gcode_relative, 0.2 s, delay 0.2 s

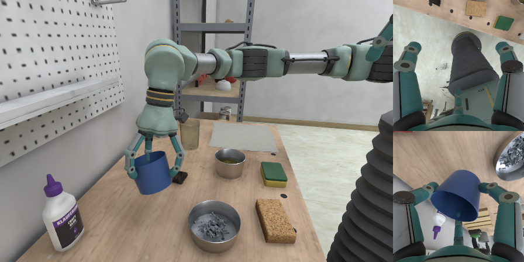R 669 -400 136, 22 6 -97, 18 98 10, 83, tips 0 -50 146, 42 25 146, -43 25 146. L 379 -55 395, 0 0 -100, 0 -100 0, 142, tips 0 82 147, 71 -41 147, -71 -41 147. Camera 808 2 415, -50 -76 -41, -84 55 1

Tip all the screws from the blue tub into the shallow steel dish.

T1 G91 G1 X11.6 Y-27.7 Z-19.2 A-4.7 B-2.6 C5.2 S68.6
